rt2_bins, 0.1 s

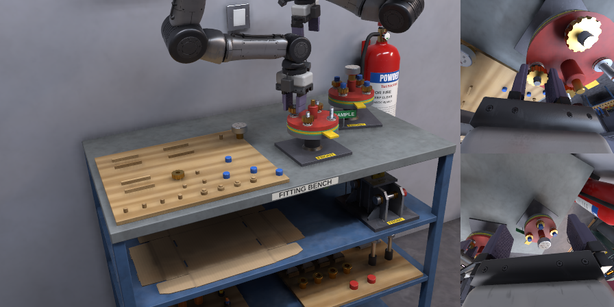R 417 -242 291, 10 -13 -99, 43 -89 16, 94. L 182 -41 137, 0 0 -100, -91 -43 0, 32. Base. Camera -942 685 609, 83 -37 -42, -44 -90 -6

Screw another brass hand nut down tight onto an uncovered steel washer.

0 128 128 128 128 128 128 0 128 128 128 127 129 87 200 128 128 128
